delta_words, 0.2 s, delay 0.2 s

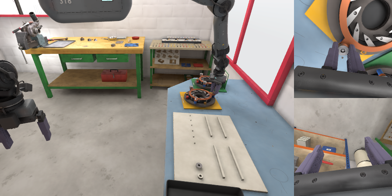R -362 354 352, 0 100 0, 95 0 30, 94. L 456 535 965, 0 100 0, -57 0 82, 23. Base. Camera 613, -1 52 86, 100 1 0

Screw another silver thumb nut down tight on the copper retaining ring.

R right 0 L right 1 cw 16 open 15 B500500500
